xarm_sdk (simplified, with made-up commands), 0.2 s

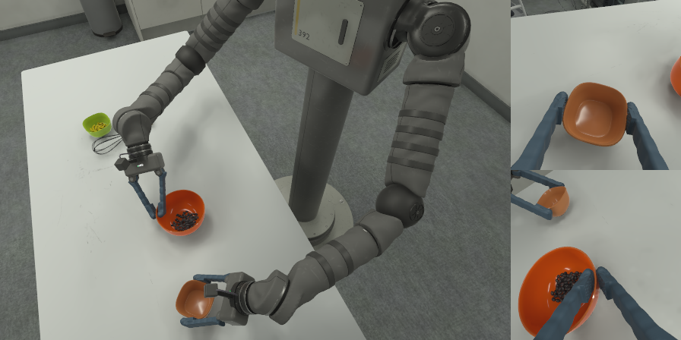R 622 -113 51, 36 65 -66, 75 -63 -21, 3. L 708 137 50, 40 -65 -64, -85 -53 1, 85. Camera 773 393 883, -43 -40 -81, -67 74 0
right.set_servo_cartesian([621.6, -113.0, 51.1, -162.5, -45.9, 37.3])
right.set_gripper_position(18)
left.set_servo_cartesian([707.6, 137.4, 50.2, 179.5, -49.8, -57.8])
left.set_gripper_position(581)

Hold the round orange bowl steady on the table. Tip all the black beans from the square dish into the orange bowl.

right.set_servo_cartesian([621.6, -113.1, 51.2, -162.5, -46.0, 37.4])
right.set_gripper_position(0)
left.set_servo_cartesian([707.6, 137.4, 34.2, 180.1, -49.7, -58.2])
left.set_gripper_position(515)
